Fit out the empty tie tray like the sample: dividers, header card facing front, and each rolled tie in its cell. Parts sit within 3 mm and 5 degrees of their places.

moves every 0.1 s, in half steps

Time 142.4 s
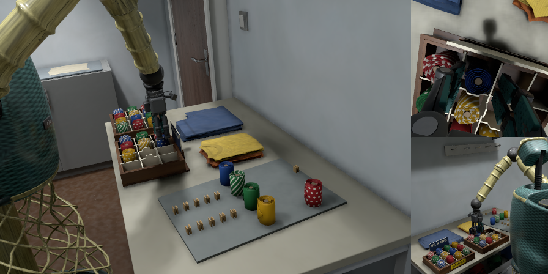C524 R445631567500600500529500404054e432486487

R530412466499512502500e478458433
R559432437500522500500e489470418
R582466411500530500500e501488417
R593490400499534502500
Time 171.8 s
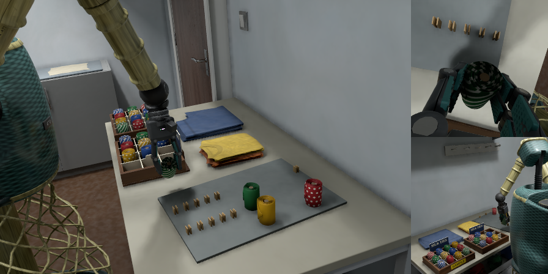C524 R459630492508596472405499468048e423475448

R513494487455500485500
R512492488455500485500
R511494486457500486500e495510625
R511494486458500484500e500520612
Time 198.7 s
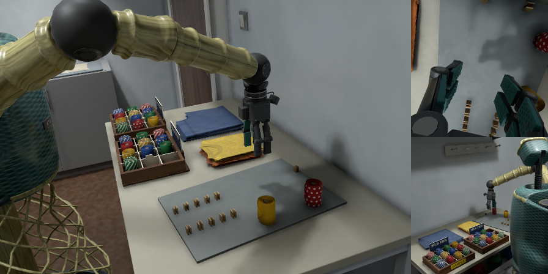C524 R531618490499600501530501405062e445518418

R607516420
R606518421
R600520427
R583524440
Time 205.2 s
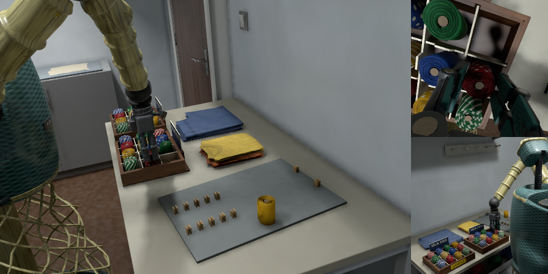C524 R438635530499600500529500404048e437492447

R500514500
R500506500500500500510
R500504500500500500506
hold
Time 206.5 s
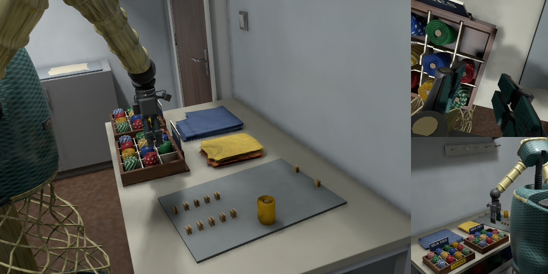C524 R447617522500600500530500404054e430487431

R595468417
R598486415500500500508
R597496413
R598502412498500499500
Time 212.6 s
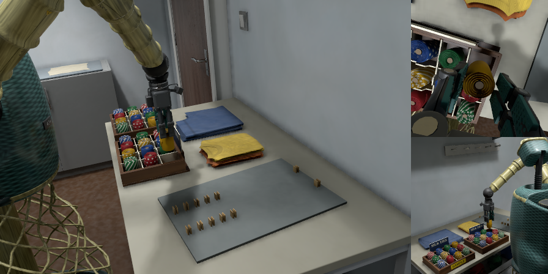C524 R454618535500600500530500404048e435489440

hold
hold
R501514498
R503532499
R502552501
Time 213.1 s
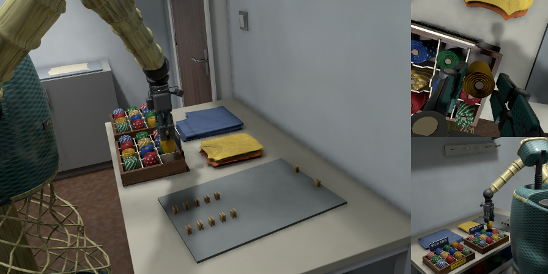C524 R454621535500600500530500405048e436491441

R502562501
R500558500
R497550501
R498536499
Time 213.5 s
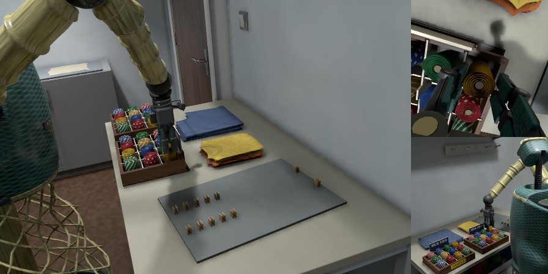C524 R455633535499600500530500404048e441496446

R500524500
R500512500
R499506502500500500510
R499502502500500500506
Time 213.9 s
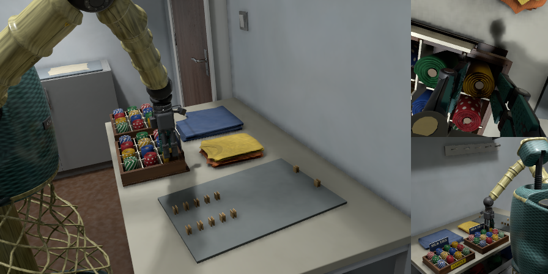C524 R455636535500600500530500404049e442498448

hold
hold
hold
hold
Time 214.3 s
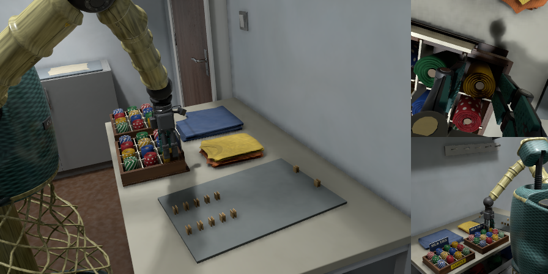C524 R455637535500600500530500404054e442498448

R500480500
R500456500
R499420502
R497392505
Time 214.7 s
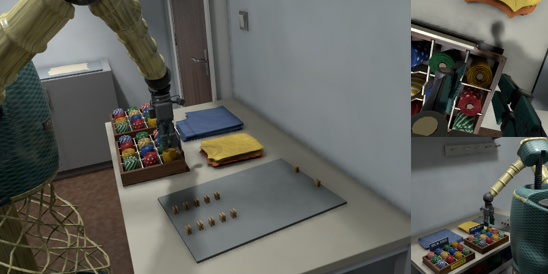C524 R455625535500600500530500404054e439494444

R497376512
R494376525
R491392550500500500500
R487412572500500500540
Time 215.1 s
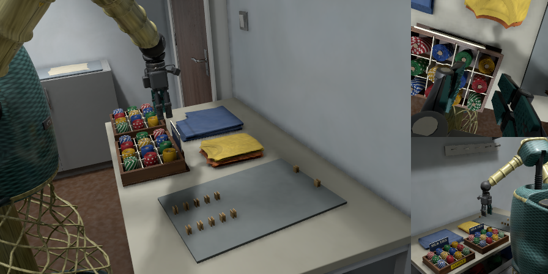C524 R453602540500600500530500405054e430484440

R485442575500500500540e488474551
R488470563500500500540
R492498537500500500530
R497514517
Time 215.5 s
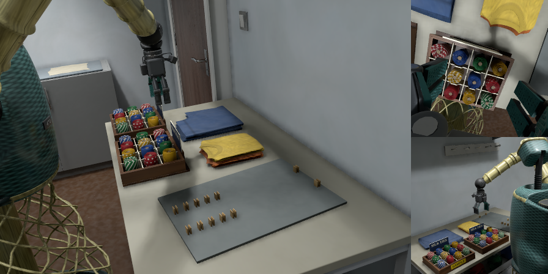C524 R451595553500600500530499404100e429480450

R500516504
R499510502
hold
hold
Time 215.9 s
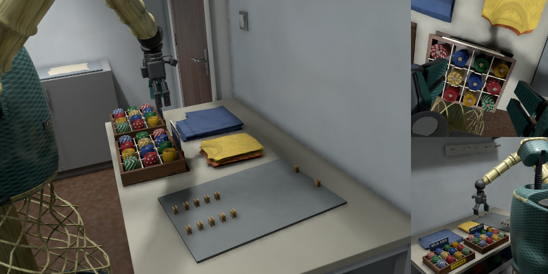C524 R451597554500600500530500405100e430481451

hold
hold
hold
hold
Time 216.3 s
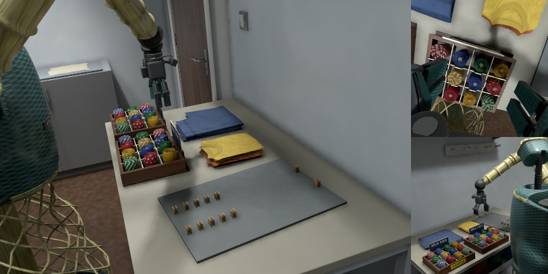C524 R451597554500600500530500405100e430481451

hold
hold
hold
hold
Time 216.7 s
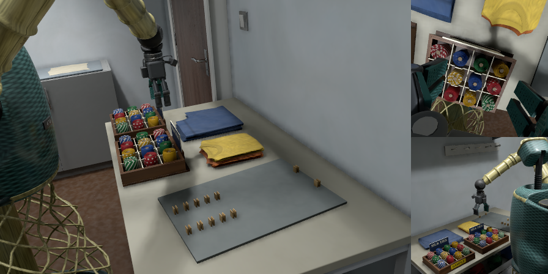C524 R451597554500600500530500405100e430481451

done
